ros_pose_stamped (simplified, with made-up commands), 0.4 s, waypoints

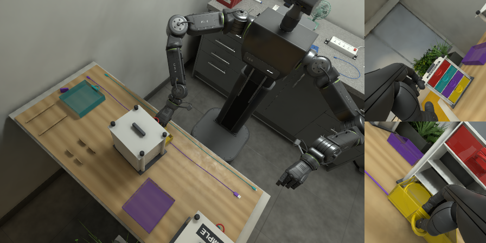R 620 -199 49, 21 0 -98, 98 7 21, 4, tips 13 31 105, 18 48 106, 2 47 105, -11 45 102, -23 42 92. L 604 332 257, 51 -3 -86, -81 31 -50, 15, tips 14 -20 90, 14 -59 92, 5 -36 62, -8 -34 55, -18 -33 50. Base. Camera 1056 99 1010, -47 -22 -85, -61 78 14
right_pose: {position: {x: 0.6196, y: -0.1985, z: 0.0494}, orientation: {x: 0.680, y: 0.726, z: 0.073, w: 0.075}}
right_gripper: {position: 0.0036}
right_thumb: {thumb_x: 0.0128, thumb_y: 0.0311, thumb_z: 0.1045}
right_index: {index_x: 0.0177, index_y: 0.0480, index_z: 0.1061}
right_middle: {middle_x: 0.0022, middle_y: 0.0465, middle_z: 0.1052}
right_ring: {ring_x: -0.0112, ring_y: 0.0451, ring_z: 0.1021}
right_little: {little_x: -0.0232, little_y: 0.0418, little_z: 0.0916}
left_pose: {position: {x: 0.6039, y: 0.3317, z: 0.2566}, orientation: {x: -0.561, y: 0.783, z: -0.169, w: 0.207}}
left_gripper: {position: 0.0150}
left_thumb: {thumb_x: 0.0137, thumb_y: -0.0200, thumb_z: 0.0904}
left_index: {index_x: 0.0141, index_y: -0.0589, index_z: 0.0918}
left_middle: {middle_x: 0.0054, middle_y: -0.0363, middle_z: 0.0622}
left_ring: {ring_x: -0.0084, ring_y: -0.0339, ring_z: 0.0554}
left_little: {little_x: -0.0180, little_y: -0.0327, little_z: 0.0501}
base: {forward: 0.0000, left: 0.0000, turn_left: 0.000}

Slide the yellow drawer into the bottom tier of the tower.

right_pose: {position: {x: 0.6272, y: -0.1990, z: 0.0495}, orientation: {x: 0.680, y: 0.725, z: 0.074, w: 0.079}}
right_gripper: {position: 0.0040}
right_thumb: {thumb_x: 0.0130, thumb_y: 0.0298, thumb_z: 0.1046}
right_index: {index_x: 0.0175, index_y: 0.0492, index_z: 0.1061}
right_middle: {middle_x: 0.0019, middle_y: 0.0472, middle_z: 0.1053}
right_ring: {ring_x: -0.0113, ring_y: 0.0466, ring_z: 0.1022}
right_little: {little_x: -0.0233, little_y: 0.0432, little_z: 0.0916}
left_pose: {position: {x: 0.6037, y: 0.3323, z: 0.2566}, orientation: {x: -0.561, y: 0.784, z: -0.166, w: 0.208}}
left_thumb: {thumb_x: 0.0137, thumb_y: -0.0198, thumb_z: 0.0904}
left_index: {index_x: 0.0138, index_y: -0.0593, index_z: 0.0917}
left_middle: {middle_x: 0.0054, middle_y: -0.0364, middle_z: 0.0617}
left_ring: {ring_x: -0.0085, ring_y: -0.0340, ring_z: 0.0538}
left_little: {little_x: -0.0175, little_y: -0.0330, little_z: 0.0485}
base: {forward: 0.0002, left: -0.0002, turn_left: 0.000}
